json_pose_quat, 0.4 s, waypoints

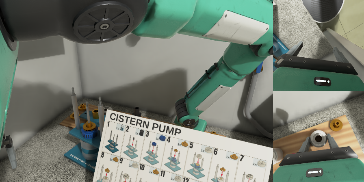R 419 -692 815, 34 -47 -81, -81 -59 0, 59. L 347 3 942, 0 0 -100, 0 100 0, 110. Base. Camera -203 -198 1402, 83 -32 -46, -36 -93 0
{"right": {"position": [0.419, -0.692, 0.815], "rotation": [0.139, 0.849, -0.432, 0.271], "gripper": 0.059}, "left": {"position": [0.347, 0.003, 0.942], "rotation": [0.001, 0.000, -1.000, -0.001], "gripper": 0.110}, "base": [0.000, 0.000, 0.000]}

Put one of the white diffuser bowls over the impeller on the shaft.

{"right": {"position": [0.419, -0.691, 0.819], "rotation": [0.140, 0.847, -0.436, 0.269], "gripper": 0.046}}
